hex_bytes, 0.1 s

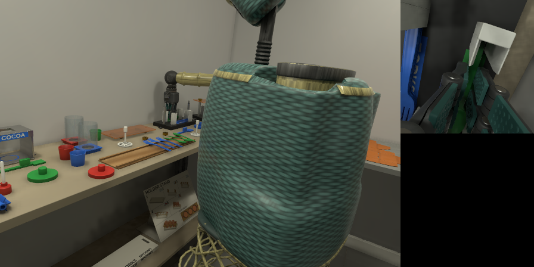R -148 351 1631, 4 100 6, -84 1 55, 10. Base. Camera 404, 3 26 96, 99 -10 0

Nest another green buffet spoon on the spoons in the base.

8008008057FE7F9803EFE800800800
